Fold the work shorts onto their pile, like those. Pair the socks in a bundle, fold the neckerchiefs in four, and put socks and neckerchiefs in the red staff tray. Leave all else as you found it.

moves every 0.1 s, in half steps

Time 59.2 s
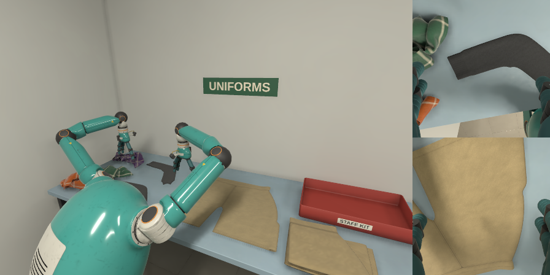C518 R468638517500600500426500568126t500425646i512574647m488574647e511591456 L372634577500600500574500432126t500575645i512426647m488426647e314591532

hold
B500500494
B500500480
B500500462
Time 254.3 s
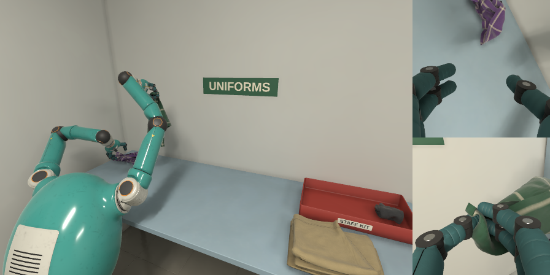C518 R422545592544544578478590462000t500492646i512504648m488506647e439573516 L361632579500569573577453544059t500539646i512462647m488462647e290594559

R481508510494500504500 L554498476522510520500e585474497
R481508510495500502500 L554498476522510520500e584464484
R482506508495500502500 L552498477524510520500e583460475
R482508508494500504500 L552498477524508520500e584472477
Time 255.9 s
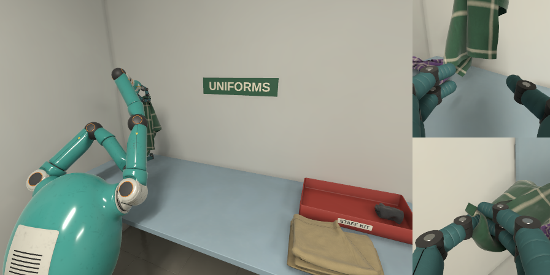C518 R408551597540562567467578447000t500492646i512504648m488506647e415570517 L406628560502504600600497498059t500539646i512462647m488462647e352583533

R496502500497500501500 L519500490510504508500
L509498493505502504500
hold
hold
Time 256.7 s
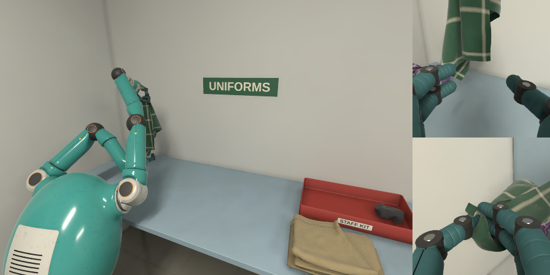C518 R408551597540563567467578446000t500492646i512504648m488506647e413570517 L408628559503500600600500497059t500539646i512462647m488462647e354583531

hold
hold
hold
hold
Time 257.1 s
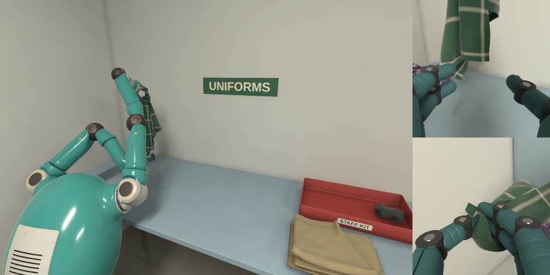C518 R408551597540563567467578446000t500492646i512504648m488506647e413570517 L408628559503500600600500497059t500539646i512462647m488462647e354583531

hold
hold
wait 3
L508496507497494501500
L516490515494486500500
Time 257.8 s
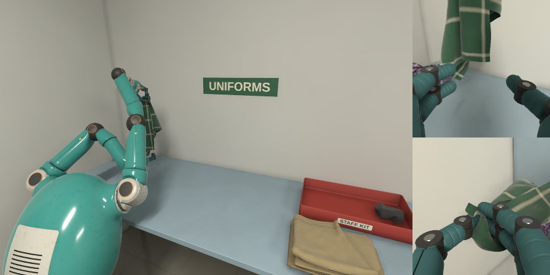C518 R407551597540563567467578446000t500492646i512504648m488506647e413570517 L409627560500502600600500500059t500539646i512462647m488462647e355583531

L524486520490478498500
L528484526488472497500
L530486529486470497500
L527488530486470497500
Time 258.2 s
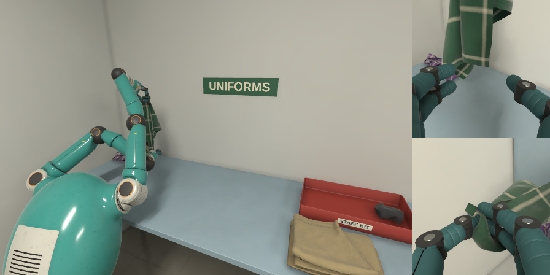C518 R408551597540563567467578446000t500492646i512504648m488506647e413570517 L414624566479512597598499521059t500539646i512462647m488462647e360587529

L524490531488470497500e535526477
L522494532488470497500e538532474
L521494530489470496500e541540473
L517496533489472496500e541548473
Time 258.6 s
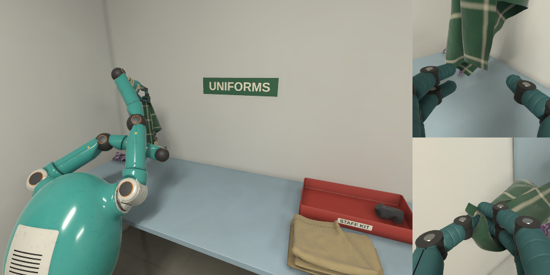C518 R408551597540563567467578446000t500492646i512504648m488506647e414570517 L418623572458521588590500543059t500539646i512462647m488462647e368595524

L509500538491482496500
L500506545494492498500
L485508548
L475512546
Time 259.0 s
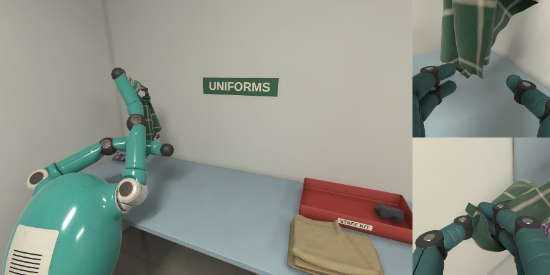C518 R408551597540563567467578446000t500492646i512504648m488506647e414570517 L416625581452525584587501549059t500539646i512462647m488462647e371601524

L471512540
L474512533
L480508524
L485506516500498500500
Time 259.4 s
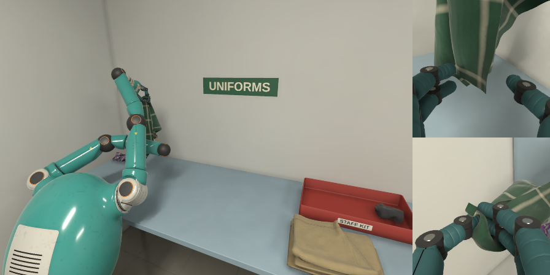C518 R408551597540563567467578446000t500492646i512504648m488506647e414570517 L411627588453525585587500549059t500539646i512462647m488462647e366599531

L493504508
hold
hold
hold
L500496500t500495500i500505500m500505500
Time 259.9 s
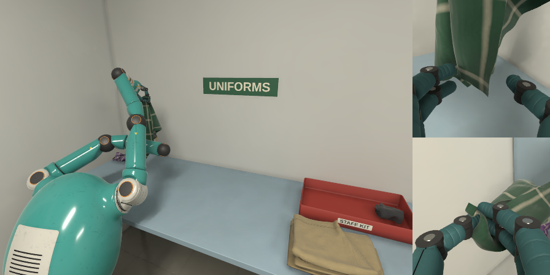C518 R408551597540563567467578446000t500492646i512504648m488506647e414570517 L411627589452525584587500550059t500539646i512462647m488462647e366599531

L499494502
L497494501t500495500i500505500m500505500
L497494501t500495500i500505500m500505500
Lt500494500i500505500m500505500
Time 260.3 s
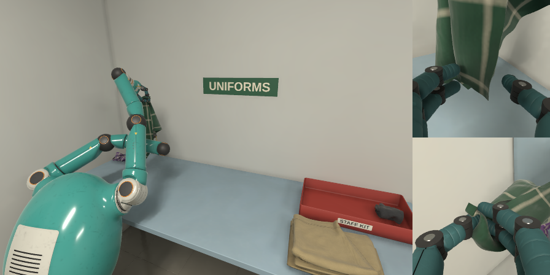C518 R408551597540563567467578446000t500492646i512504648m488506647e414570517 L410626589452525584587500550047t500533646i512468647m488468647e365598531

Lt500494500i500505500m500505500
Lt500494500i500505500m500506500
Lt500494500i500505500m500506500
Lt500494500i500505500m500506500
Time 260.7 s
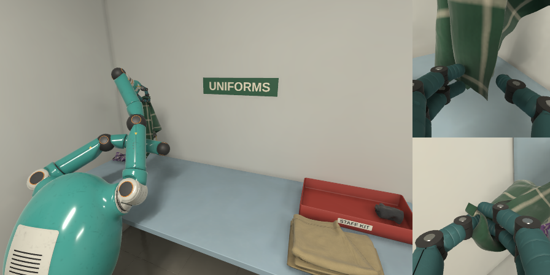C518 R408551597540563567467578446000t500492646i512504648m488506647e414570517 L410626589452525584587500550036t500526646i512473647m488473647e365598531

Lt500494500i500505500m500506500
Lt500494500i500505500m500506500
Lt500494500i500505500m500506500
Lt500494500i500505500m500506500
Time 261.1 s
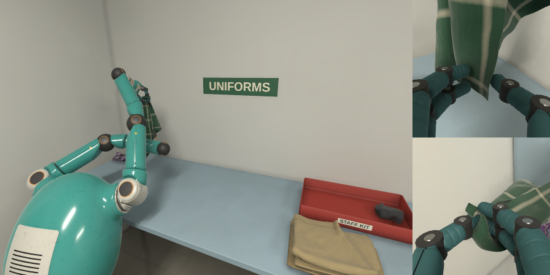C518 R408551597540563567467578446000t500492646i512504648m488506647e414570517 L410626589452525584587500550021t500518646i512479647m488481647e365598531

Lt500494500i500505500m500506500
Lt500494500i500505500m500506500
Lt500494500i500505500m500506500
Lt500494500i500505500m500506500
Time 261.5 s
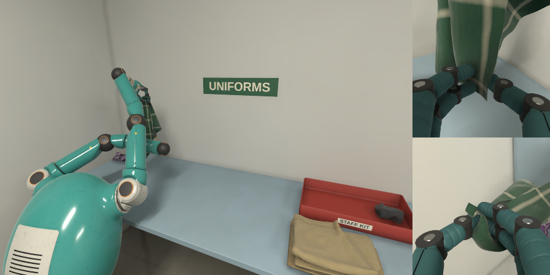C518 R408551597540563567467578446000t500492646i512504648m488506647e414570517 L410626589452525584587500550009t500512646i512484647m488487647e365598531

Lt500494500i500505500m500506500
Lt500494500i500505500m500506500
Lt500494500i500505500m500506500
Lt500494500i500505500m500506500
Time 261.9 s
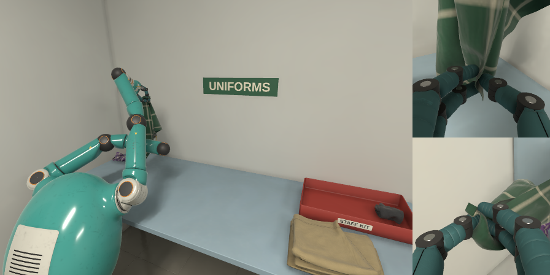C518 R408551597540563567467578446000t500492646i512504648m488506647e414570517 L410626589452525584587500550000t500506647i512490647m488493648e365598531

Lt500495499i500506500m500507499
Lt500497498i500506499
Lt500497498i500507499m500505498
Li500507499
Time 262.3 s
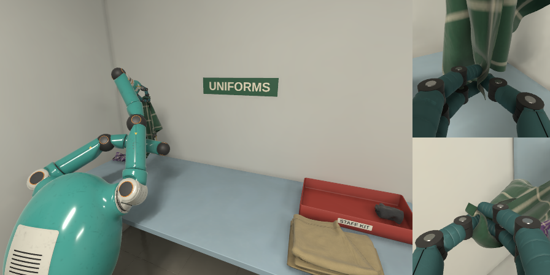C518 R408551597540563567467578446000t500492646i512504648m488506647e414570517 L410626589452525584587500550000t500507647i512494648m488494648e365598531

Li500505499m500505498
Lt500490496i500506497m500509496
Lt500485493i500509495m500514494
Lt500481490i500513493m500517492
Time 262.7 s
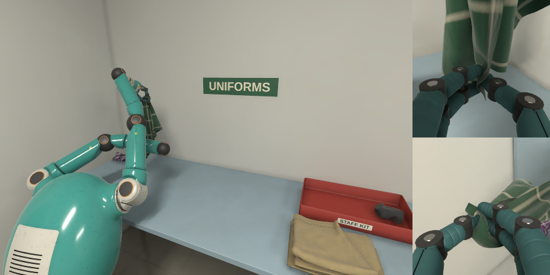C518 R408551597540563567467578446000t500492646i512504648m488506647e414570517 L410626589452525584587500550000t500506647i512494647m488494648e365598531

hold
hold
Li500512494
hold
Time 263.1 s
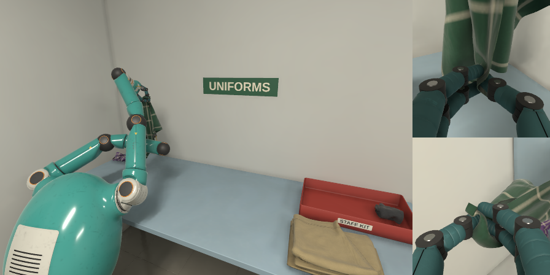C518 R408551597540563567467578446000t500492646i512504648m488506647e414570517 L410626589452525584587500550000t500505646i512495647m488495648e365598531

hold
hold
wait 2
R502502501 L491496490499506504500
R506504502500498500500 L480492479497512507500
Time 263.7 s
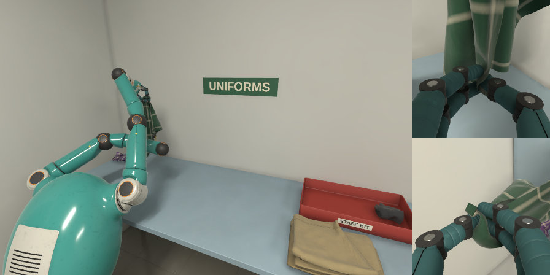C518 R408552597540563567467578446000t500492646i512504648m488506647e414570517 L410626588453524585588502548000t500505646i512495647m488495648e364597532

R507506503500496500500 L469488470496518511500
R510510502500494500500 L460484465494522515500
R513512501 L458482464492524516500
R513512501499496502500e529514514 L459482467492526516500
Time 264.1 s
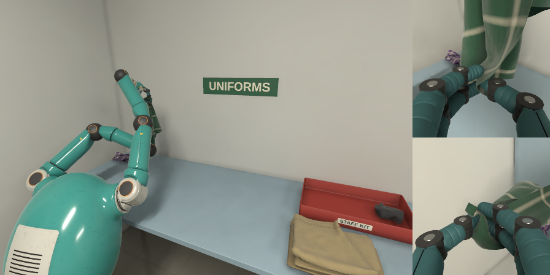C518 R410554597538563568469578445000t500492646i512504648m488506647e421572519 L401622580467524591594514530000t500505646i512495647m488495648e352585535

R511512500499494502500 L462482476492526516500
R511512500500494500500 L465482486491524518500
R512512496498496499500 L469482496492522520500
R510514495497496501500 L471482502492520520500
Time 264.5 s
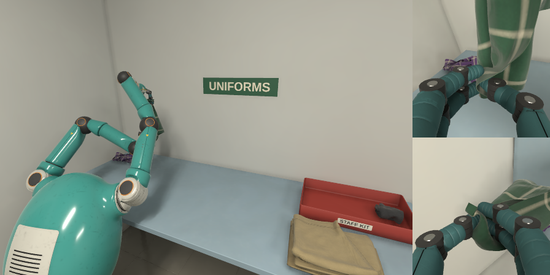C518 R412556597535563569471577444000t500492646i512504648m488506647e427575521 L395619578479526594595527514000t500505646i512495647m488495648e339576537

R509512495497494501500 L472482506491520522500e443486519
R511512494 L470482510491520522500e440490522
R511512494498496499500 L467482513489518522500e439490519
R513512494497494501500 L467480513491518522500e438490516
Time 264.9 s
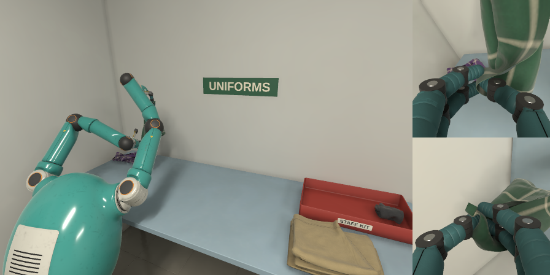C518 R415559596532564569473577441000t500492646i512504648m488506647e433577522 L388614580490530595590544495000t500505646i512495647m488495648e327573540

R511512494499494502500 L465480512491520522500e436494516
R513514494499496502500 L465480512490520524500e434504521
R510514495497496501500 L466480515490520524500e435512524
R510514495497494501500 L466480515491518522500e437518525
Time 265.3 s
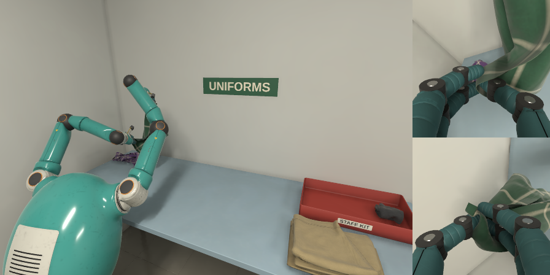C518 R417562595529566570475576440000t500492646i512504648m488506647e439579522 L380610583498536593579558479000t500505646i512495647m488495648e312573545

R513512494497494501500 L466478515491518522500e437520523
R513512494497496501500 L466478515491520522500e438522521
R511514494497496501500 L466478515491520522500e441522518
R510516495498494499500 L467478517491520522500e447524516
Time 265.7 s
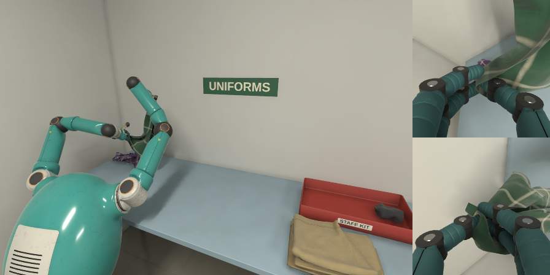C518 R420565593526567570477574437000t500492646i512504648m488506647e444582522 L373605586505542590564568464000t500505646i512495647m488495648e299578549

R513516494 L470476516491520522500e452524513
R511516494499496502500 L473476515491520522500e457516505
R509516495497494501500 L473474515491520522500e463514502
R510516495497496501500 L474474518491520522500e467518506
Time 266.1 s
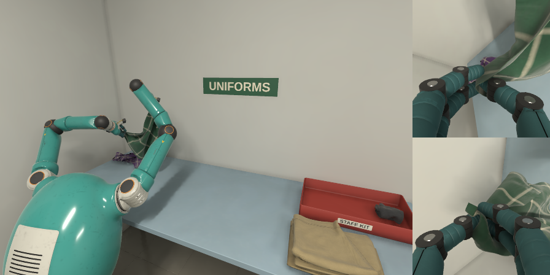C518 R422569592523567570479574436000t500492646i512504648m488506647e449585522 L368601589510549587548574452000t500505646i512495647m488495648e289582551

R511518494497496501500 L475472520493520523500
R509520493497496501500e525508491 L477474521493520523500
R509520493497496501500e527504487 L479470522491520522500
R507520492497496501500e527506487 L479470522491520522500
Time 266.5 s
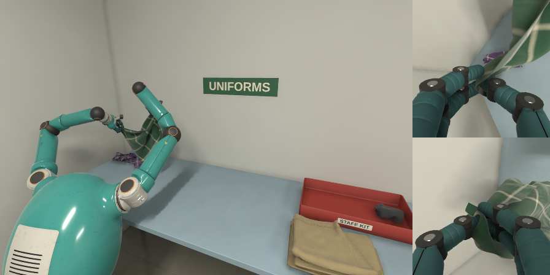C518 R424573591521569570480573434000t500492646i512504648m488506647e454586521 L362594594515558581524577441000t500504646i512495647m488495648e283583551

R507522492497494501500e526508489 L480468524493522523500
R509522493e527508487 L481470527493522523500
R509522493497496501500e525508486 L483468526491520522500
R508522490497496501500e524510488 L483468526491520522500
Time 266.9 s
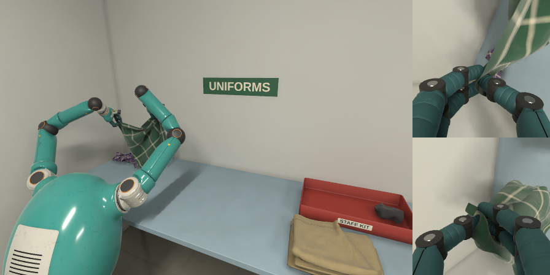C518 R425578589518570569482571432000t500492646i512504648m488506647e460588518 L358588599516565574502575434000t500504646i512495647m488495648e282583550

R507520492497496501500e521510491 L486472525494518521500
R505516493498496499500 L487474521495516517500
R504514495 L490482515495512513500
R503510497500498500500 L494486510497508507500
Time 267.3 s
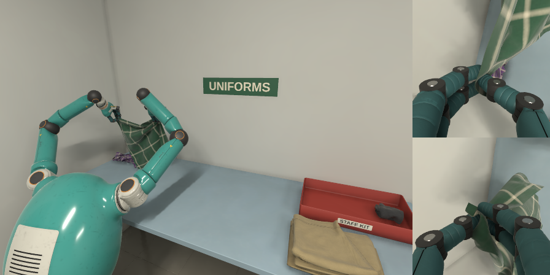C518 R427582588516571569484571431000t500493646i512504648m488506647e464590517 L355583603516570569486571431000t500504646i512495647m488495648e284581549

L498492506500504504500
L499498502501502503500
R500500500
hold
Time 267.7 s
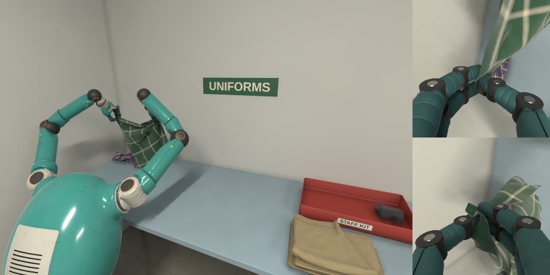C518 R427582587516571569484571431000t500493646i512504648m488506647e464591516 L355582604516570569483571432000t500504646i512495647m488495648e284581549

hold
hold
hold
hold
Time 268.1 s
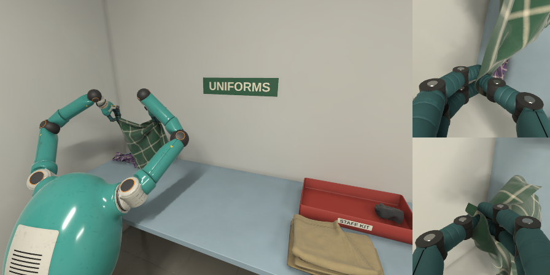C518 R427582587516571569484571431000t500493646i512504648m488506647e464591516 L355582604516570569484571432000t500504646i512495647m488495648e284581549

hold
hold
hold
hold
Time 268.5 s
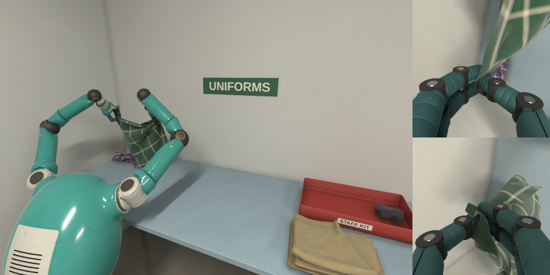C518 R427582587516571569484571431000t500493646i512504648m488506647e464591516 L355582604516570569484571432000t500504646i512495647m488495648e284581549

hold
hold
hold
hold
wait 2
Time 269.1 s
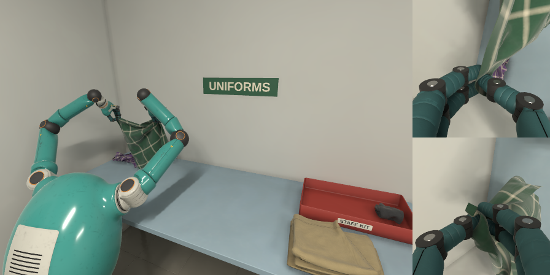C518 R427582587516571569484571431000t500493646i512504648m488506647e464591516 L355582604516570569484571432000t500504646i512495647m488495648e284581549

hold
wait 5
B500499500
B500497499
B499494498
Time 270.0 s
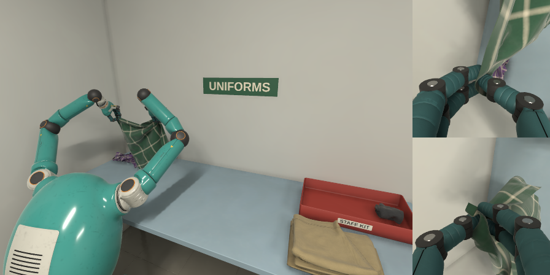C518 R428582587516571569484571431000t500493646i512504648m488506647e465591516 L356583604516570569484571432000t500504646i512495647m488495648e285581549

B498491496
B498487495
B497484495
B497481494
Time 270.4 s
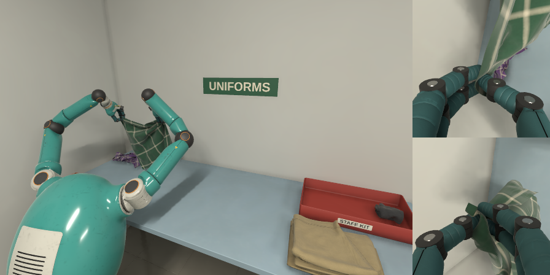C518 R434582584517571569483571431000t500492646i512504648m488506647e471591513 L363583602517570569483571432000t500504646i512495647m488495648e291581548

B497478492
B496476491
B495473491
B495471490
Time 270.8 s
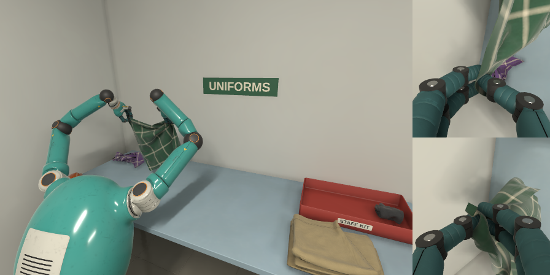C518 R449582577519571568481571432000t500492646i512504648m488506647e482591506 L378583597519570568481571432000t500504646i512495647m488495648e303581546

B495469489
B495467488
B494465488
B494464487
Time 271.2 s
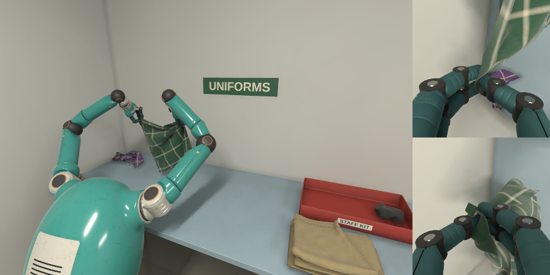C518 R467582568521571567479571433000t500492646i512504648m488506647e497591496 L397583591522570568478571433000t500504646i512495647m488495648e320581542

B493463487
B493462486
B493461486
Lm500516492 B494461486
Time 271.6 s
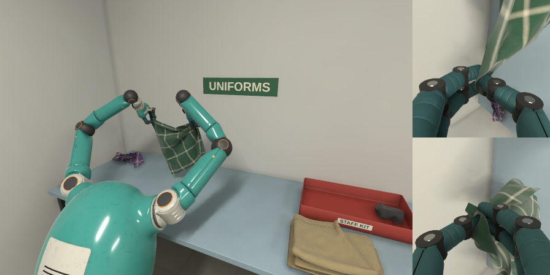C518 R488582557524571566476571434000t500492646i512504648m488506647e514591483 L419582582524570567475571434000t500504646i512495647m488495648e339581537

B494461486
B493461486
B493461487
B494462487
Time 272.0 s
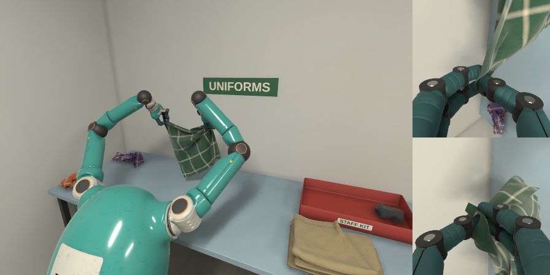C518 R508582545527571565473571435000t500492646i512504648m488506647e531591470 L440582572527570566473571435000t500504646i512496647m488495648e358581531

B494463487
B494464487
B494466488
B494468488
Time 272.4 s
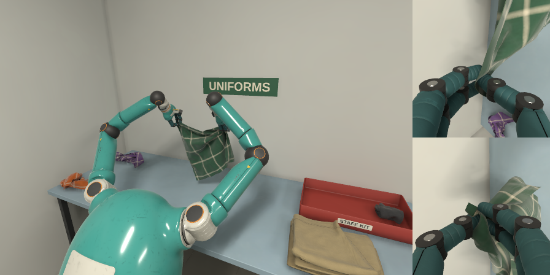C518 R526582533529571564470571436000t500492646i512504648m488506647e547591457 L459582563530570565470571436000t500504646i512496647m488495648e376581525

B495469489
B496471490
B496474491
B496477492
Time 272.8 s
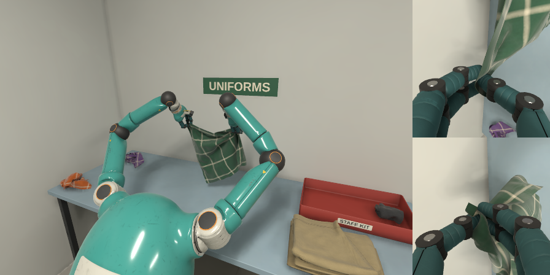C518 R540582523531571563469571437000t500492646i512504648m488506647e558591446 L474583556532570564468571437000t500504646i512496646m488495648e390581519

B496480493
B497482494
B498485495
B498488496
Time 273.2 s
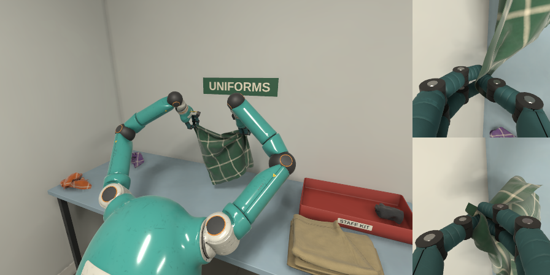C518 R548582517532571563467571437000t500492646i512504648m488506647e566591439 L482582551533570563467571438000t500504646i512496646m488495648e399581515

B498492497
B499495498
hold
hold
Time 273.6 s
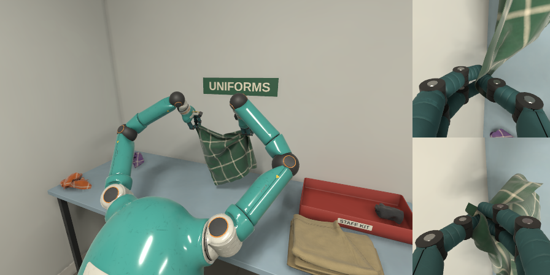C518 R550582515533571563467571437000t500492646i512504648m488506647e568591437 L484582549533570563467571438000t500504646i512496646m488495648e402581514

hold
hold
hold
hold
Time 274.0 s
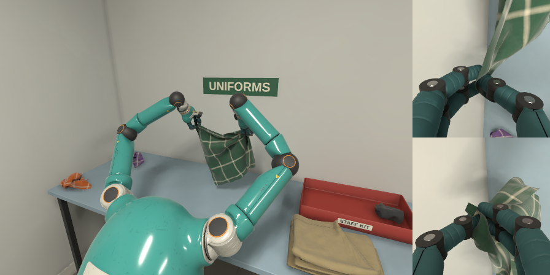C518 R549582515533571563467571437000t500492646i512504648m488506647e568591437 L484582549533570563467571438000t500504646i512496646m488495648e402581514

hold
hold
hold
hold
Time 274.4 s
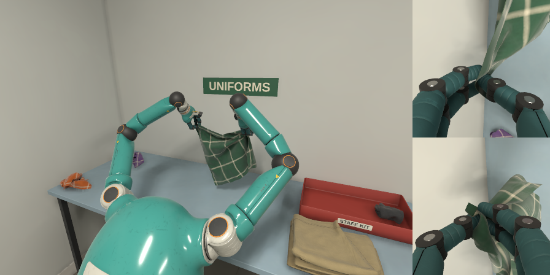C518 R549582515533571563467571437000t500492646i512504648m488506647e568591437 L484582549533570563467571438000t500504646i512496646m488495648e402581514

hold
hold
hold
hold
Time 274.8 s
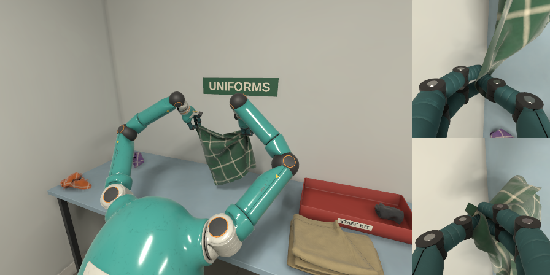C518 R549582515533571563467571437000t500492646i512504648m488506647e568591437 L484582549533570563467571438000t500504646i512496646m488495648e402581514

hold
hold
hold
hold
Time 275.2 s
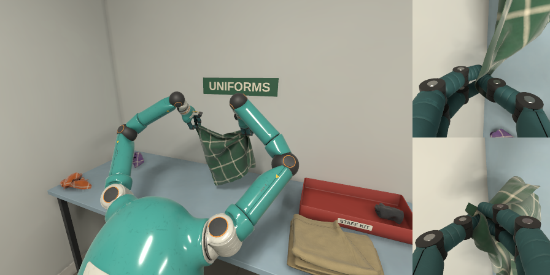C518 R549582515533571563467571437000t500492646i512504648m488506647e568591437 L484582549533570563467571438000t500504646i512496646m488495648e402581514

hold
hold
hold
hold
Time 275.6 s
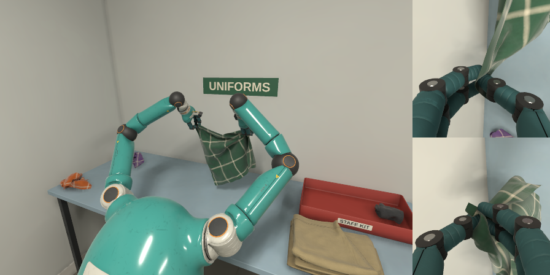C518 R549582515533571563467571437000t500492646i512504648m488506647e568591437 L484582549533570563467571438000t500504646i512496646m488495648e402581514

hold
hold
hold
hold
R503500499 L497500501
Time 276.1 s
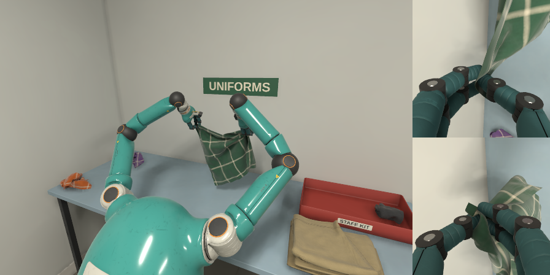C518 R549582515533571563467571437000t500492646i512504648m488506647e568591437 L484582549533570563467571438000t500504646i512496646m488495648e402581514

R507500498 L495500502
R510500495 L491500505
R513500494500498500500 L490500505500498500500
R513502494 L490500505
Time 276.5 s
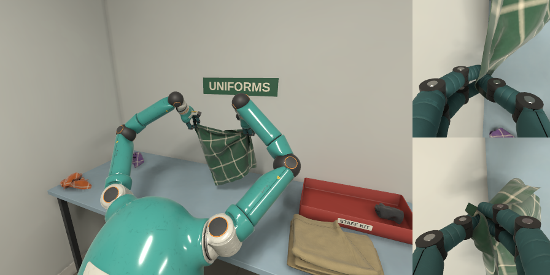C518 R552582515532571563468571437000t500492646i512504648m488506647e569591436 L482583550533570563468571438000t500504646i512496646m488495648e401581514

R510502495 L490500505
R508500497 L492500503
R507498498 L495500502
hold
